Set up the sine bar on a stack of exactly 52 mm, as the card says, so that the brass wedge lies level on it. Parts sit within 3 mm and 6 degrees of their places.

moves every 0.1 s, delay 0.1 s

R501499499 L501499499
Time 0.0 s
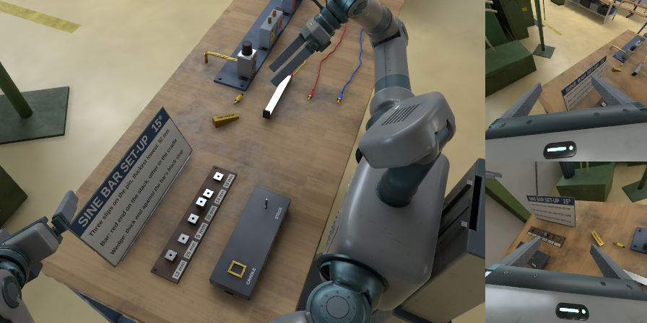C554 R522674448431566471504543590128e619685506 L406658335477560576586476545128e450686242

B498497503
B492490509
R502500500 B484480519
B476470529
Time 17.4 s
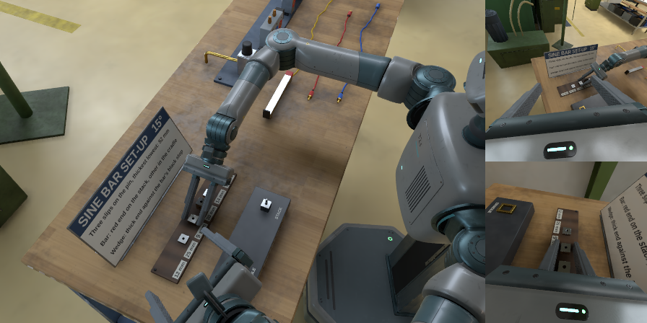C554 R466736370468563429409500541036e534683489 L474658311452560564565476572128e548686240

hold
hold
R501499501500500500464
hold
hold
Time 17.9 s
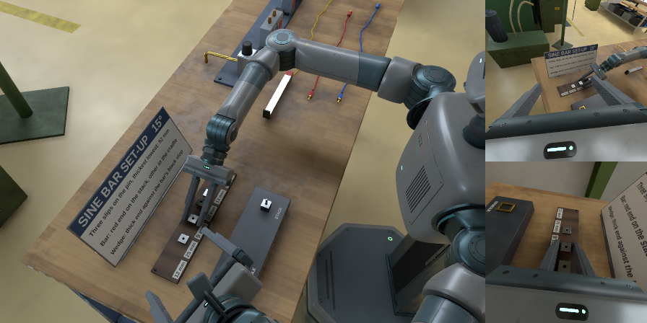C554 R466737370468563429409500541024e534683489 L474658311452560564565476572128e548686240

hold
R501497501
R501492501
R502483501e499489499
R508468501
R517456502
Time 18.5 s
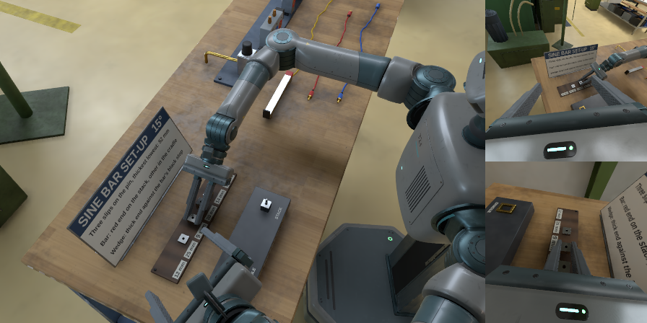C554 R466736370468563429409500541024e534682489 L474658311452560564565476572128e548686240

R536454505
R554460508
R568469510
R574474510e521478530
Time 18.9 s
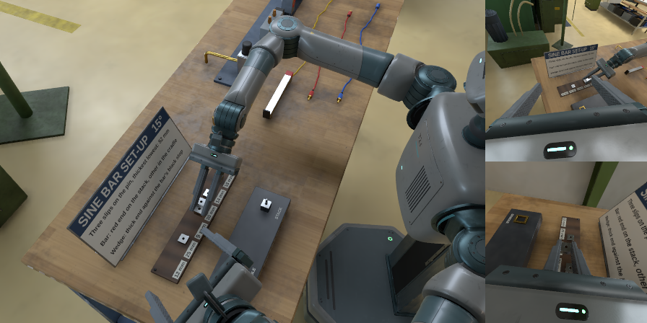C554 R474723371468563430409500541024e536673494 L474658311452560564565476572128e548686240

R577476510e521481528
R577478510e520484525
R575480509e518489522
R569485509e516493520
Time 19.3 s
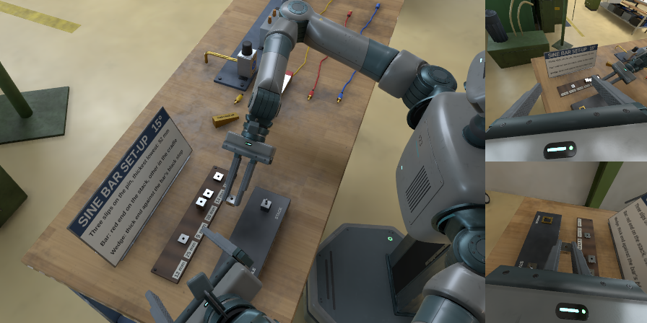C554 R496715374467563430409499542024e543667503 L474658311452560564565476572128e548686240

R554493507e511499514
R538501505e506505508
R521504503e503505505
L501499501
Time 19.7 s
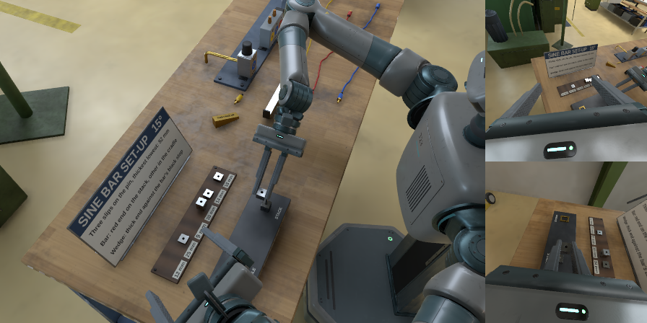C554 R514712376468563430409499541024e547665508 L474658311452560564565476572128e548686240

R505501501
hold
hold
hold
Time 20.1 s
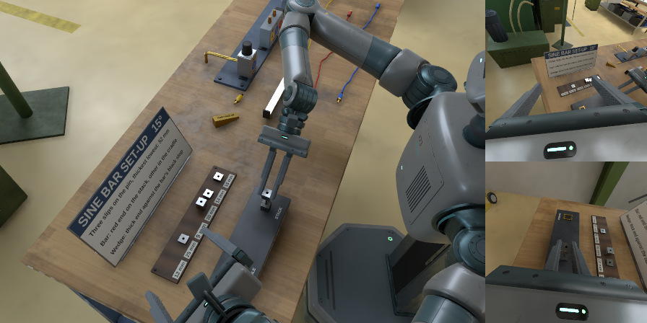C554 R517713377468563429409500541024e547666509 L474658311452560564565476572128e548686240

R501503500
R501506500
R501509500
R501510501
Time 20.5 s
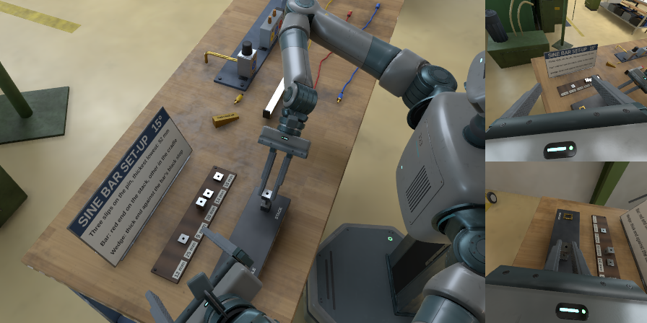C554 R517715377468563429409500541024e547667508 L474658311452560564565476572128e548686240

R502510501
R502510501
R502513501
R501516501
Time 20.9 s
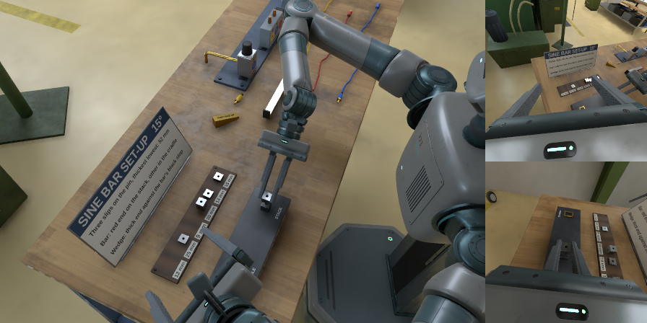C554 R517718377468563429409500541024e547670508 L474658311452560564565476572128e548686240

R501516501
R501513501e499509499
R501508500
hold
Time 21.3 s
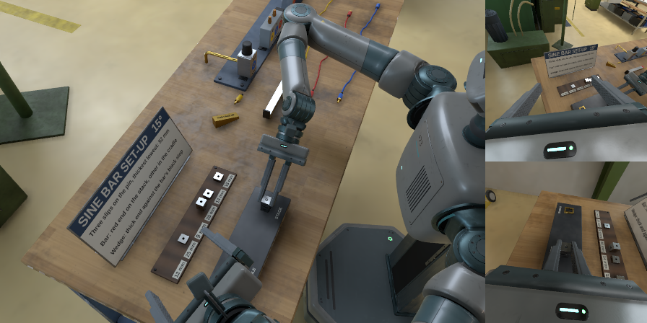C554 R517723377468563429409500541024e547674509 L474658311452560564565476572128e548686240

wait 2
R501500501
hold
R501500501500500500512
hold
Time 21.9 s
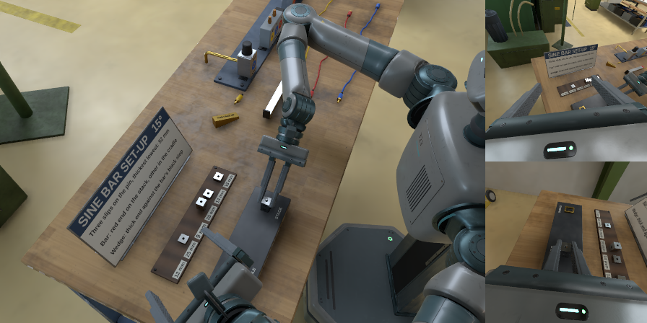C554 R517723377468563429409500541024e546674508 L474658311452560564565476572128e548686240

hold
hold
R501498501
R502492501
R501484502
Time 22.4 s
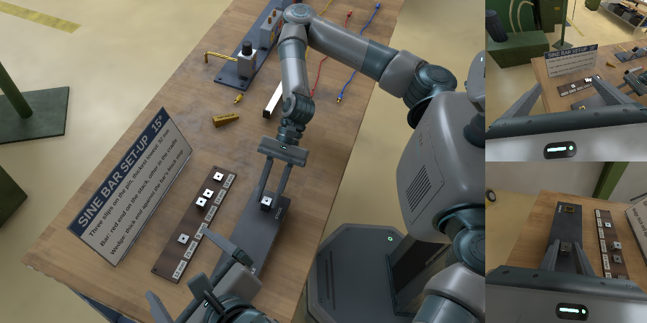C554 R517723377468563429409500541036e546674508 L474658311452560564565476572128e548686240

R495471501
R486463499e501469497
R467466492e494470488
R450476484e485478476
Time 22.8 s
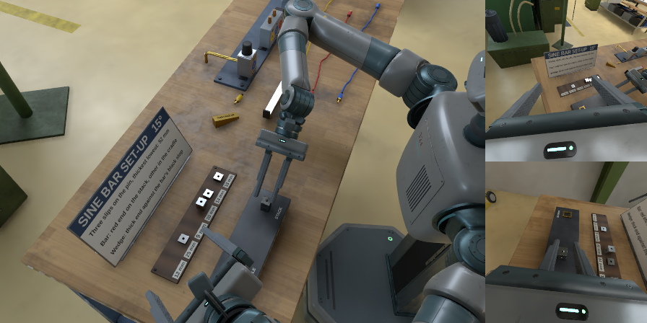C554 R514715377468563429409500541036e547669508 L474658311452560564565476572128e548686240

R436488478e478489468
R429495475e475498465
R427501475e474504462
R427505475e473509458
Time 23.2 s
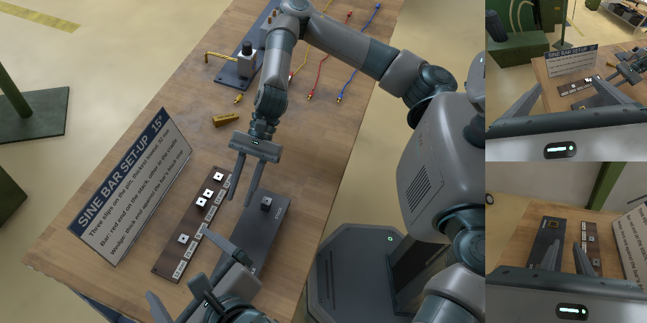C554 R495711370469564429409500541036e542663501 L474658311452560564565476572128e548686240

R427511475e473516456
R429516476e474523455
R436524478e477527457
R448531482499501501500
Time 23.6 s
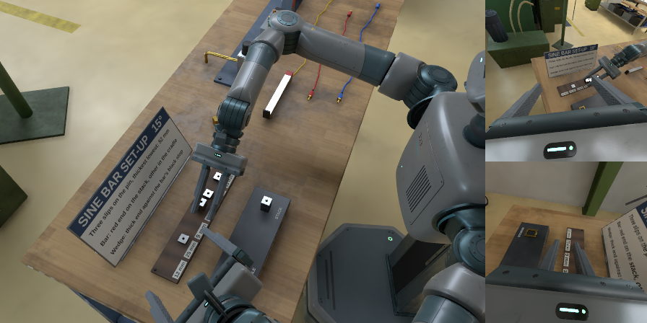C554 R473715362469564429409501540036e533667488 L474658311452560564565476572128e548686240

R465532489
R481528494
R493519499
hold
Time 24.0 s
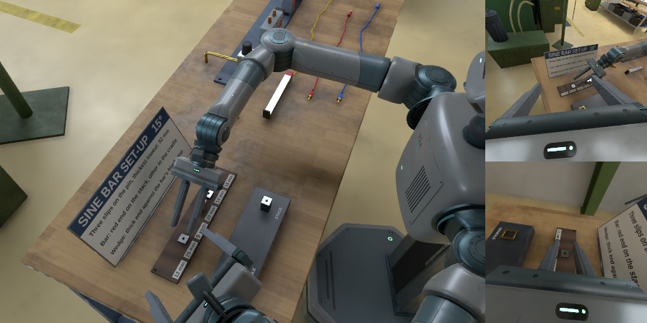C554 R462724358469563429409500541036e529675478 L474658311452560564565476572128e548686240

hold
hold
hold
hold
R500504499
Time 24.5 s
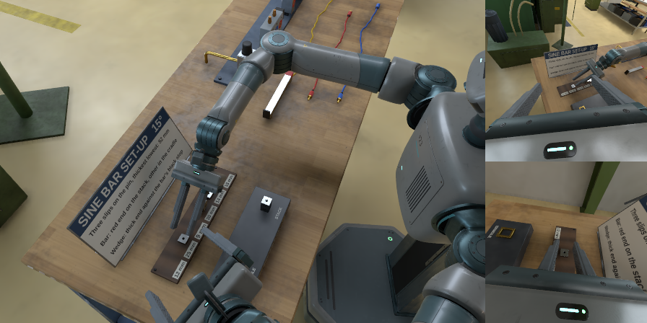C554 R461726358468563429409500541036e529676478 L474658311452560564565476572128e548686240

R499511498
R499521496
R499528496
R500527497
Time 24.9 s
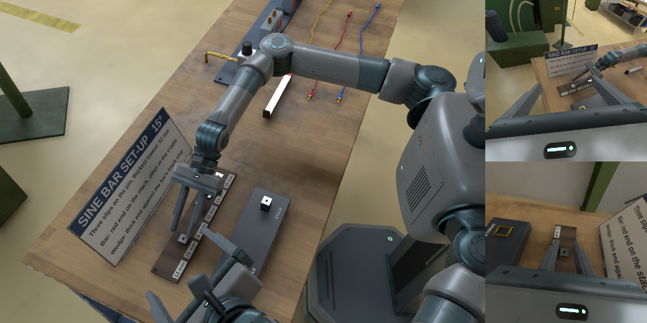C554 R461730357468563429409500541036e528678477 L474658311452560564565476572128e548686240

R500522498
R500513499500500501500
hold
hold
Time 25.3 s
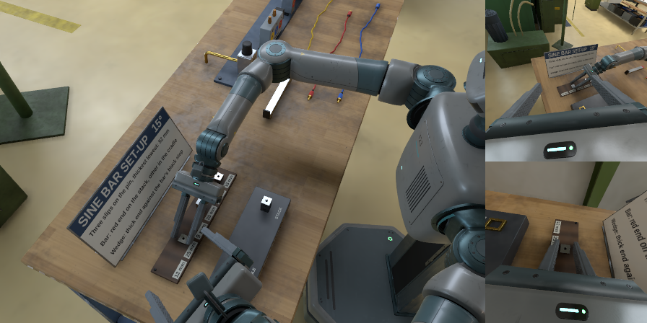C554 R460737356468563429409500541036e528683476 L474658311452560564565476572128e548686240

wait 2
R502499501
hold
R502499501500500500464
hold
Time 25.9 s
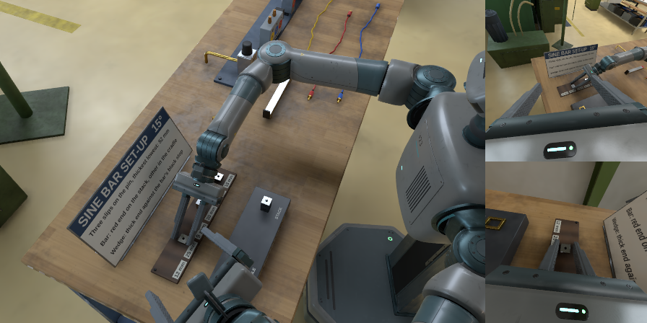C554 R460737356468563429409500541036e528683476 L474658311452560564565476572128e548686240

hold
hold
R501495501
R501489501
R504477502
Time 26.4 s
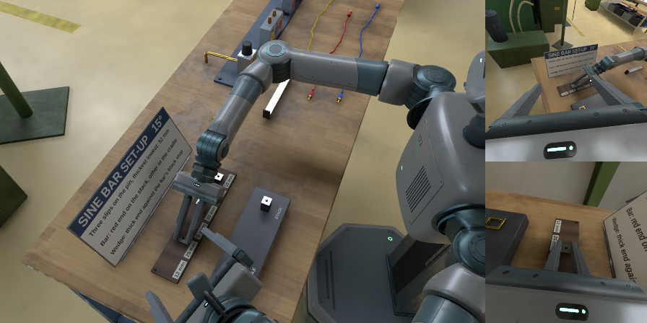C554 R460737356468563429409500541023e528683476 L474658311452560564565476572128e548686240

R509463503
R522457508
R540459514e511468526
R556467521e517470537
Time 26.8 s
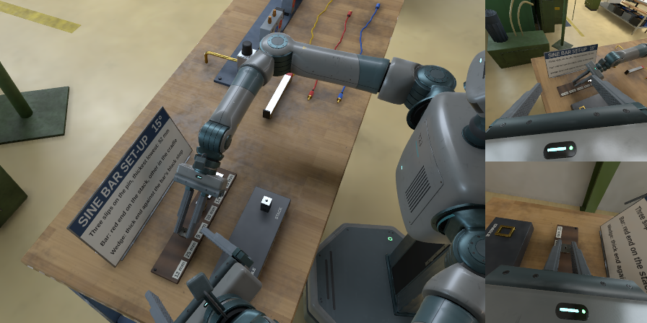C554 R463727357468563429409499541023e528678478 L474658311452560564565476572128e548686240

R566474524e521474542
R570478526e523479542
R572480526e524483540
R573482526e525486539
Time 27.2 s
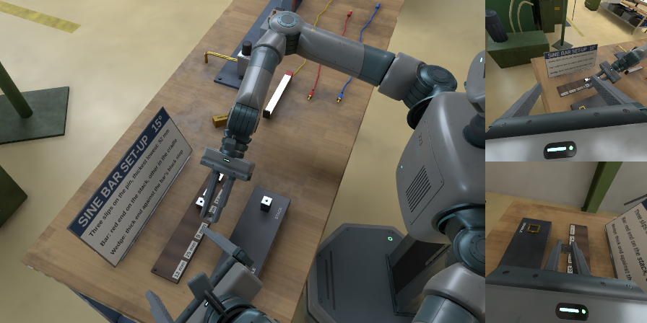C554 R482719365467563429409499542023e534669490 L474658311452560564565476572128e548686240

R573481526500499499500
R571483525
R567486524
R557493520e519499524
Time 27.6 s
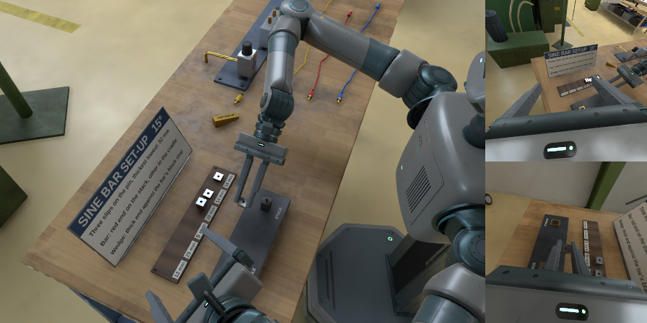C554 R504713372467563429409499541023e542665502 L474658311452560564565476572128e548686240

R541501515e513503516
R526505509e508503511
hold
hold
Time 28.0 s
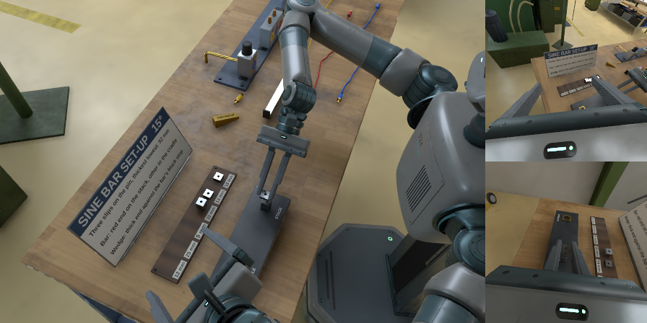C554 R516713377468563429409500541023e547665508 L474658311452560564565476572128e548686240

hold
hold
R502503500
R502508500
R502511500
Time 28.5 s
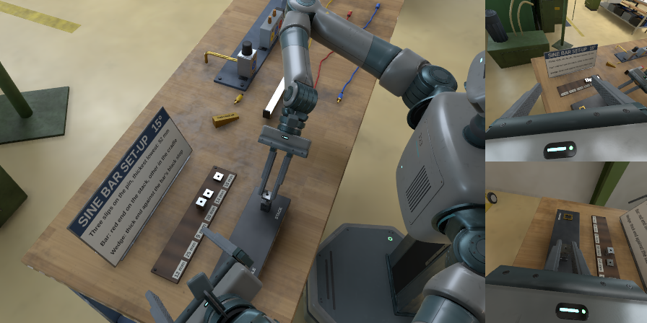C554 R517714377468563429409500541023e548665509 L474658311452560564565476572128e548686240

R501512501
R501511501
R502510501
hold
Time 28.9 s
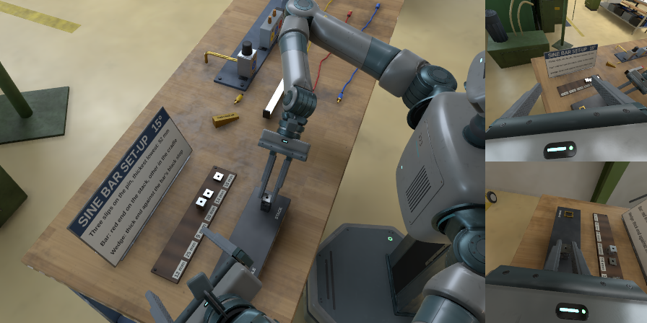C554 R517718377468563429409500541023e547669509 L474658311452560564565476572128e548686240

hold
R502501500
hold
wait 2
R501500500500500500513
